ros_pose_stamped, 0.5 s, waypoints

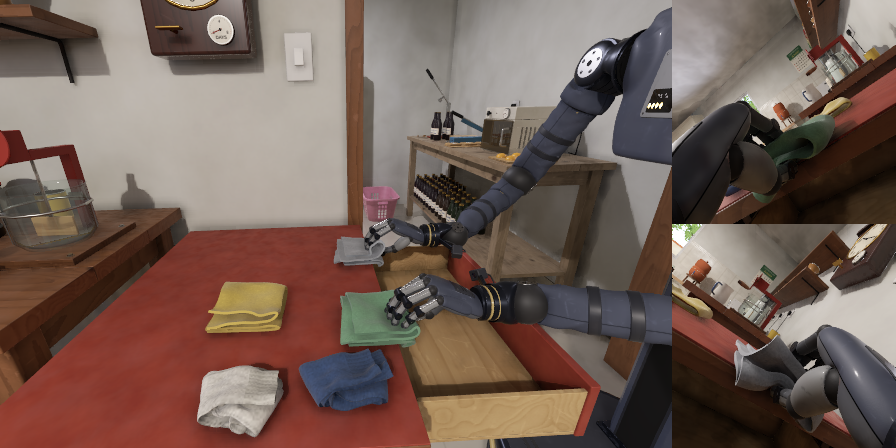R 616 -185 813, 82 1 -57, 57 2 82, 11, tips 15 36 124, 21 61 126, 4 61 126, -12 56 122, -27 56 109. L 610 92 813, 82 3 -57, -57 -1 -82, 9, tips 15 -36 123, 22 -59 126, 4 -61 126, -13 -58 123, -28 -55 109. Base. Camera 720 548 1161, -1 -94 -35, -100 2 -3
right_pose: {position: {x: 0.6158, y: -0.1848, z: 0.8133}, orientation: {x: 0.619, y: 0.634, z: 0.331, w: 0.327}}
right_gripper: {position: 0.0105}
right_thumb: {thumb_x: 0.0147, thumb_y: 0.0355, thumb_z: 0.1238}
right_index: {index_x: 0.0206, index_y: 0.0612, index_z: 0.1260}
right_middle: {middle_x: 0.0042, middle_y: 0.0609, middle_z: 0.1255}
right_ring: {ring_x: -0.0124, ring_y: 0.0564, ring_z: 0.1220}
right_little: {little_x: -0.0274, little_y: 0.0560, little_z: 0.1093}
left_pose: {position: {x: 0.6097, y: 0.0921, z: 0.8132}, orientation: {x: -0.633, y: 0.619, z: -0.322, w: 0.335}}
left_gripper: {position: 0.0090}
left_thumb: {thumb_x: 0.0150, thumb_y: -0.0360, thumb_z: 0.1235}
left_index: {index_x: 0.0221, index_y: -0.0594, index_z: 0.1263}
left_middle: {middle_x: 0.0041, middle_y: -0.0608, middle_z: 0.1257}
left_ring: {ring_x: -0.0127, ring_y: -0.0584, ring_z: 0.1225}
left_little: {little_x: -0.0277, little_y: -0.0553, little_z: 0.1093}
base: {forward: 0.0000, left: 0.0000, turn_left: 0.000}

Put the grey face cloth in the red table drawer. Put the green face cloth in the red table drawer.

right_pose: {position: {x: 0.5955, y: -0.1878, z: 0.8167}, orientation: {x: 0.624, y: 0.637, z: 0.322, w: 0.319}}
right_gripper: {position: 0.0000}
right_thumb: {thumb_x: 0.0169, thumb_y: 0.0540, thumb_z: 0.1171}
right_index: {index_x: 0.0200, index_y: 0.0472, index_z: 0.1210}
right_middle: {middle_x: 0.0046, middle_y: 0.0550, middle_z: 0.1232}
right_ring: {ring_x: -0.0118, ring_y: 0.0528, ring_z: 0.1204}
right_little: {little_x: -0.0275, little_y: 0.0560, little_z: 0.1093}
left_pose: {position: {x: 0.5898, y: 0.0939, z: 0.8162}, orientation: {x: -0.639, y: 0.624, z: -0.315, w: 0.322}}
left_gripper: {position: 0.0000}
left_thumb: {thumb_x: 0.0169, thumb_y: -0.0546, thumb_z: 0.1164}
left_index: {index_x: 0.0206, index_y: -0.0447, index_z: 0.1212}
left_middle: {middle_x: 0.0042, middle_y: -0.0540, middle_z: 0.1230}
left_ring: {ring_x: -0.0121, ring_y: -0.0534, ring_z: 0.1206}
left_little: {little_x: -0.0278, little_y: -0.0543, little_z: 0.1093}
base: {forward: -0.0001, left: 0.0000, turn_left: 0.000}
